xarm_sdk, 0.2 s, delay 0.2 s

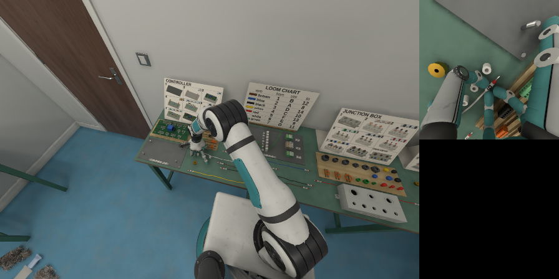R 476 413 856, 1 3 -100, 93 -37 -1, 14, tips 0 -15 133, 113 -36 129, 9 12 132, -9 12 132, -110 -35 132. Base. Camera 11 208 1760, 53 14 -83, 25 -97 0
arm.set_servo_cartesian([476.2, 412.5, 855.6, -179.6, -1.7, 68.4])
arm.set_gripper_position(76)
arm.move_thumb(0.0, -14.9, 132.7)
arm.move_index(113.1, -36.2, 128.8)
arm.move_middle(9.1, 12.3, 132.4)
arm.move_ring(-9.0, 11.9, 132.1)
arm.move_little(-109.8, -35.3, 132.1)
base.move(0.0, 0.0, 0.0)

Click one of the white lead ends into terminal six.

arm.set_servo_cartesian([471.6, 414.3, 852.5, -179.6, -1.7, 68.5])
arm.set_gripper_position(77)
arm.move_thumb(0.0, -15.1, 132.8)
arm.move_index(113.2, -36.2, 128.7)
arm.move_middle(9.3, 12.4, 132.8)
arm.move_ring(-9.2, 12.6, 132.9)
arm.move_little(-113.4, -36.4, 128.4)
base.move(-0.1, -0.2, 0.0)
